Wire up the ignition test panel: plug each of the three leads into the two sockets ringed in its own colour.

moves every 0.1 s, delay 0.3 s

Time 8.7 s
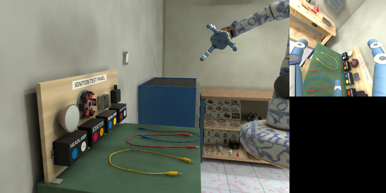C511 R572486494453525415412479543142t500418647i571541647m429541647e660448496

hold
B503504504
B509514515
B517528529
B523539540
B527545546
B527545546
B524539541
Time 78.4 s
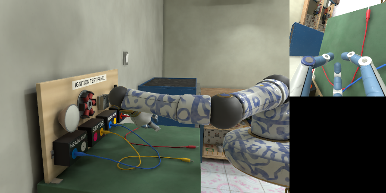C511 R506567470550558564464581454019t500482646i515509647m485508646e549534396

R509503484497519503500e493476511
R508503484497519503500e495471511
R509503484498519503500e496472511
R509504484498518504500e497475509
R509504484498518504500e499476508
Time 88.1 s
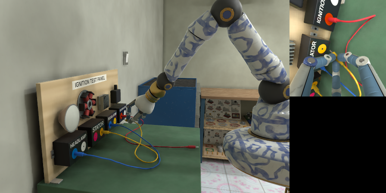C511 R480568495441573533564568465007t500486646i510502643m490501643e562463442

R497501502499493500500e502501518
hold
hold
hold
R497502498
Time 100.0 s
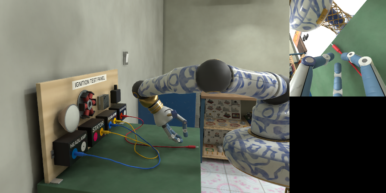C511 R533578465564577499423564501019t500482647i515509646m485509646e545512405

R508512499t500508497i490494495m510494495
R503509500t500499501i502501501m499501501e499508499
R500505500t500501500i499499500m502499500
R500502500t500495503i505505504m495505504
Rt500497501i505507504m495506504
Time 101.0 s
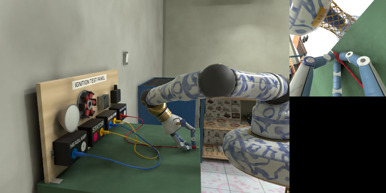C511 R541586464565576498424565502013t500484646i513505646m488506645e546515402

Ri488498493m512498493
Ri488499494m512499494
Rt500502500
Rt500503500
hold
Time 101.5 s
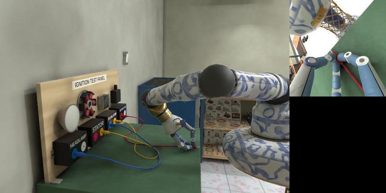C511 R541586464565576498424565502008t500486647i511502644m489502644e546515402

hold
Rt500500499
Rt500499498
hold
Rt500500498
R500497500500497500500
R499492499500492500500t500502500
R497487498500487500500
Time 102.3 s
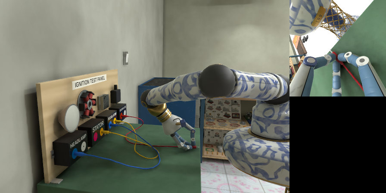C511 R541586464565576498424565502008t500485646i511503644m490502644e546515402

R494484497500484500500e513493485
R491484496500482500500e514493485
R488485495500480500500e515493485
R486486495500480500500
R485488495500481499500
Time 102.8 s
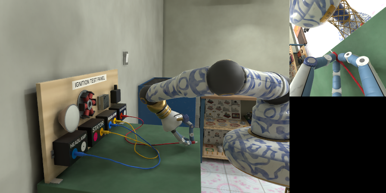C511 R539580463563576512425564486008t500486646i511503644m490502644e550512397

R484489494500481499500
R484491494500481500500e513497488
R484492494501481500500
R483493494501481500500
R482494494500480500500
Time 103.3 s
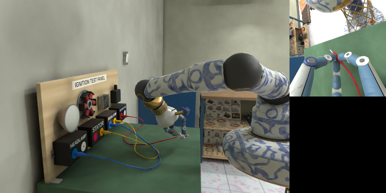C511 R531573461555576534435565460008t500486646i511503644m490502644e557508391

R482494494500480500500e512498491
R482494494500481500500
R482495493500481500500
R482496494501481500500
R482496495501481500500
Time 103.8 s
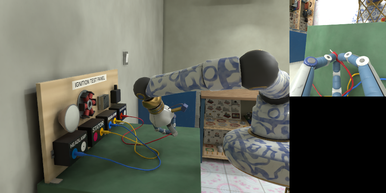C511 R521570458540576552455565439008t500486646i511503644m490502644e564506385

R482497494500480500500e512497493
R483497494500480501500
R483497494500481501500
R482497495500481500500
R482498495501481500500
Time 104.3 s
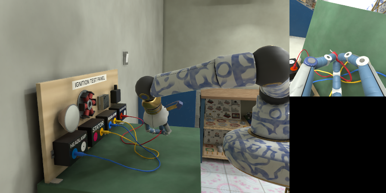C511 R511568455518575563480566427008t500486646i511503644m490502644e570504382

R482499495501481501500e509494497
R482499495500480501500e509493498
R482498495500480500500
R482498496500481500500
R482499496500481501500
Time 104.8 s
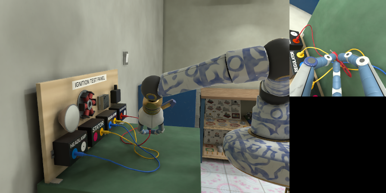C511 R500567452494575566507566425008t500486646i511503644m490502644e575500380

R482500496500481501500
R483500496500481501500
R482500496501480501500
R482500496500480500500e497483512
R481500496500481500500e494481516
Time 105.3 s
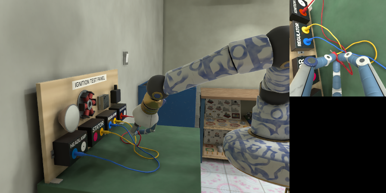C511 R489566450471575560533566433008t500486646i511503644m490502644e578492383

R482501497500481501500e492477522
R482502498500481501500
R482501498500481501500
R481502498499480500500
R481503498499480500500
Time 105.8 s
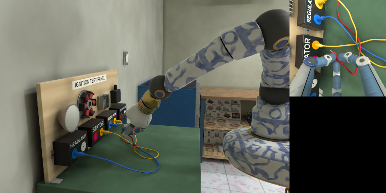C511 R478567448451574546555567450008t500486646i511503644m490503644e575482391

R482502499499480501500
R484502499499480501500
R487502500499482501500
R491502501499486500500e489491539
R495502501499491500500e493495525
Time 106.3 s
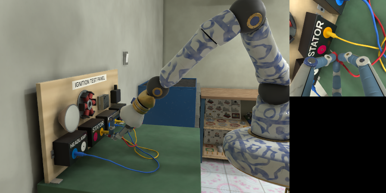C511 R467569447438574525569567473008t500486646i511503644m490502644e567470411

Re497498513
hold
hold
hold
hold
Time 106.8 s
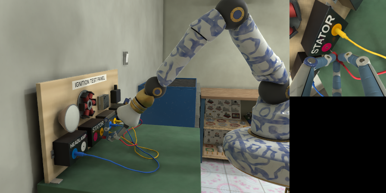C511 R464570447434574514572568486008t500487646i511503644m490502644e562466428

R497499499500499499500
R493498499
R491499501499499499500
R492500501
R493499502
R493499501
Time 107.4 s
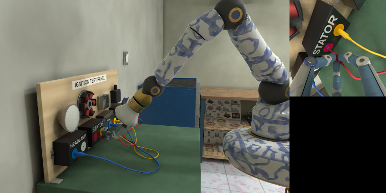C511 R462569447435575513573567486008t500487646i511503644m490502644e561466429

R493499501
R493500502
R494500502
hold
hold
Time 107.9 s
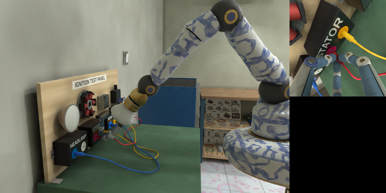C511 R458569447435575512574566486008t500487646i511504644m490504644e559467432

hold
R500502500501501505500t500499501i491497496m509497496
R502503499502501510500t500500501i497499499m503499499
R503504499503501514500t500499500i500501500m499500500e503513462
R503503500504502517500t500499499i501501500m499501500
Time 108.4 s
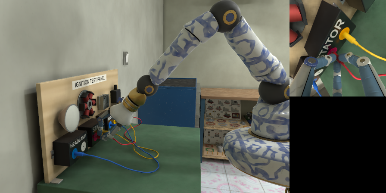C511 R458569448434574512573567486008t500487646i511504644m490504644e558468432

R503503500504502518500t500498499i501502500
R502503501504501518500
R502504501505501518500m500502500
R502505501505502519500
R502505501504502519500
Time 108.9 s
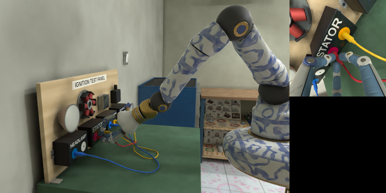C511 R458570447417552517551585489011t500486645i513504644m487504644e559475414

R502504502504502517500
R501503502503501511500m501503500
hold
Ri499499500m502504500
hold
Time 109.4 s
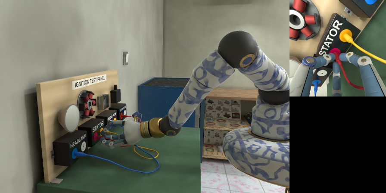C511 R459571447405523521522597495013t500485645i513506644m486504644e557494398

Rt500500501i501502502m498507502
R500502500t500502501i499501502m497506503
R499503498t500503501i498501502
Rt500504500i497499500
Rt500499500i496498500
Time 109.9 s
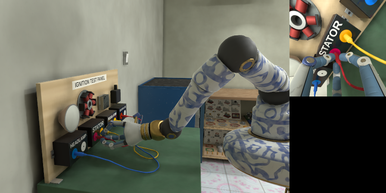C511 R459571447405521521520598495014t500485646i513506645m485507645e557497397

Ri496497500
R499500499i496498500
R499498499t500502499i499500499m502499499
R499497500t500510496i490495494m511493495
R498497500t500515493i483491488m518489490
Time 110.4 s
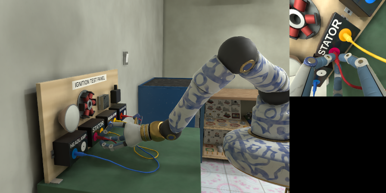C511 R458572446405521522520598495014t500485647i509505647m483510647e557497397

R496497501t500511494i486491490m514492492
R492498501t500512493i484490488m515491491
R488499502t500514492i482488486m517490489
R486499503t500516491i479486484m520488487
R484500504t500518489i476485481m522486484
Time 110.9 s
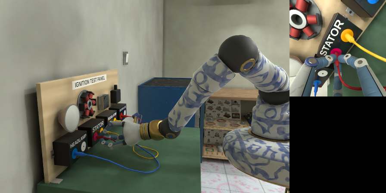C511 R458571446405521521520598495006t500489645i507505645m488507645e557497397

R485500503t500520488i474483479m525484482
Rt500521487i473483477m526483480
hold
hold
hold
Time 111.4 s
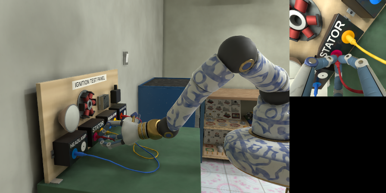C511 R456571447405521522521598495005t500491644i506506644m489509644e556497398

R495500500e498499503
R499500499e500498501
R501500498e501499499
R501500498e501500499
R501500498e501500499
Re501499499
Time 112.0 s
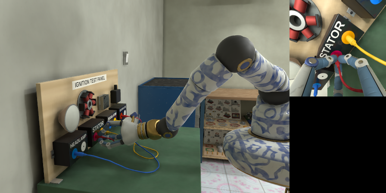C511 R456571447405521522520598495005t500491644i506505644m489508644e556496398

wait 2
R500500499t500517490i478487483m520487486
Rt500506497i492495495m507495496
Rt500499500i501500500m499500500
R500499498500500499500t500499500i501501500m499501500
R504494497499500495500t500498500i501501500m499501500
R509487496498500491500i501501499m498501499
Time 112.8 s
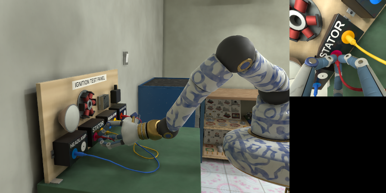C511 R456571447405521522520598495006t500490645i507505645m489508644e556497398

R515480495497500487500t500494500i504502499m494502500
R519476494496500484500t500487501i512506499m488505501
R521476495495500482500t500487501i513506501m489505502e531450520
R521476495496500482500t500490501m493503502
R519478495496500482500t500495501
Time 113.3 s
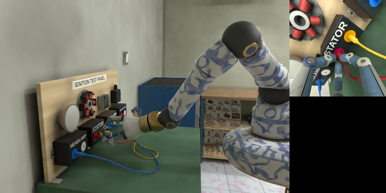C511 R460566445408533521532594493013t500486645i511508645m486510644e561485401

R517480495496499482500
R513484497496499484500
R509489498497500488500
R504494499
R502498499500500498500
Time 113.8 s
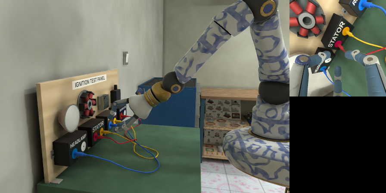C511 R471555443424562517560578486039t500472646i524514646m476514646e577461415

R501499499500500499500
hold
hold
R499500500
hold
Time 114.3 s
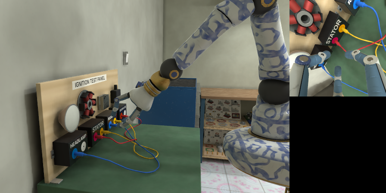C511 R474552442431571516569571484039t500472647i524514646m476514646e580456422

hold
hold
hold
hold
hold
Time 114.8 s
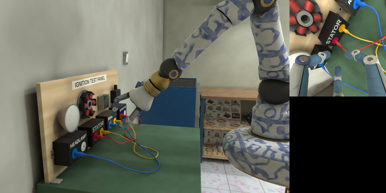C511 R474552442431571516569571484039t500472647i524514646m476514646e579456422

hold
hold
hold
hold
hold
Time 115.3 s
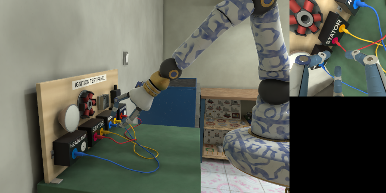C511 R474552442431571516569571484039t500472647i524514646m476514646e579456422

done
